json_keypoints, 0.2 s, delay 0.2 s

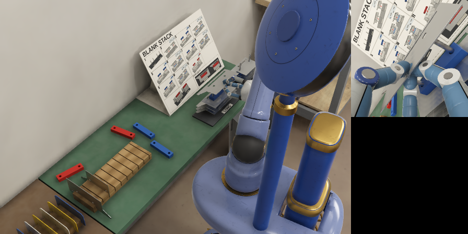R 292 -356 141, 98 -15 -14, -14 1 -99, 0, tips 0 -7 146, 4 4 145, -5 4 145. Base. Camera -226 1026 1379, 34 -63 -70, -88 -47 -1
{"arm": {"points": [174.6, -337.8, 158.0, 293.4, -356.0, 151.0, 290.5, -355.8, 131.2], "thumb": [0.0, -6.8, 145.7], "index": [4.5, 4.4, 145.4], "middle": [-5.4, 4.3, 145.4]}, "base": [0.0, 0.0, 0.000]}

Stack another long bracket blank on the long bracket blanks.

{"arm": {"points": [175.5, -339.1, 130.8, 296.9, -356.3, 143.0, 289.5, -356.0, 87.0], "thumb": [0.0, 20.1, 126.5], "index": [-25.6, -14.7, 115.3], "middle": [25.3, -14.6, 115.2]}, "base": [0.0, 0.1, 0.000]}
